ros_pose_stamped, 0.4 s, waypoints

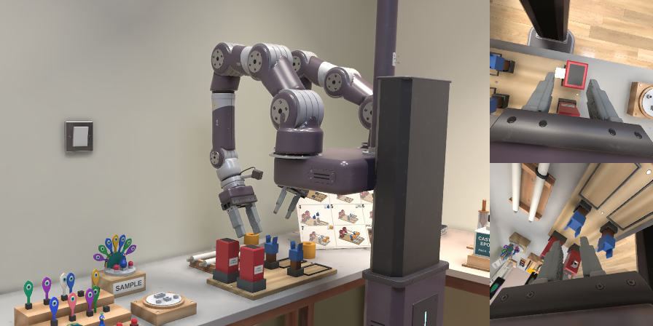R 314 -56 183, 5 50 -86, -70 -60 -39, 29. L 240 164 169, -49 0 -87, 0 100 0, 53. Base. Camera -815 1225 509, 71 -70 -10, -70 -71 2
right_pose: {position: {x: 0.3143, y: -0.0563, z: 0.1833}, orientation: {x: -0.891, y: 0.371, z: 0.075, w: 0.252}}
right_gripper: {position: 0.0293}
left_pose: {position: {x: 0.2400, y: 0.1637, z: 0.1694}, orientation: {x: 0.001, y: -0.968, z: 0.000, w: 0.252}}
left_gripper: {position: 0.0526}
base: {forward: 0.0000, left: 0.0000, turn_left: 0.000}

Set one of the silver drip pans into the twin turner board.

right_pose: {position: {x: 0.4219, y: -0.1409, z: 0.1782}, orientation: {x: -0.844, y: 0.499, z: -0.116, w: 0.158}}
left_pose: {position: {x: 0.2403, y: 0.1634, z: 0.1691}, orientation: {x: 0.001, y: -0.968, z: 0.000, w: 0.252}}
base: {forward: 0.0001, left: 0.0000, turn_left: 0.000}
